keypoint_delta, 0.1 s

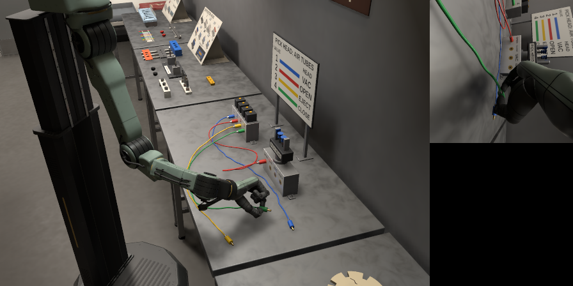R 135 935 1058, 69 70 -20, 34 -7 94, 3, tips 22 40 129, 25 69 131, 8 54 76, -14 51 67. Base. Camera 1862, -2 53 85, 100 4 0

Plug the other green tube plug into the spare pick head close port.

R490498508508503535499503528t501507497i501492495m500500500r500500500 B500500500
